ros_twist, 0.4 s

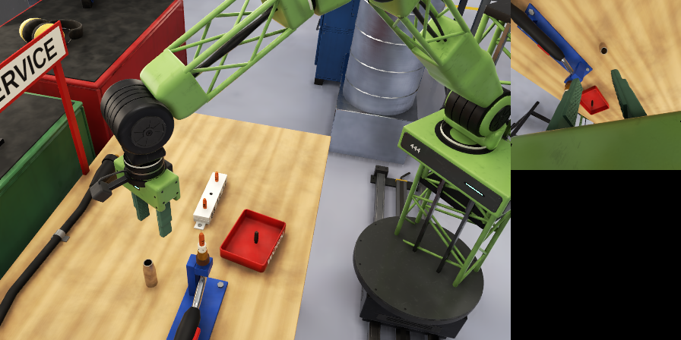R 1005 -36 197, 0 0 -100, 29 -96 0, 50. Camera 1187 523 841, -44 -61 -66, -83 56 4

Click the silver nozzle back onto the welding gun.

twist: {linear: {x: 0.040, y: -0.046, z: -0.153}, angular: {x: -0.01, y: 0.00, z: 0.06}}
gripper: {position: 0.050}
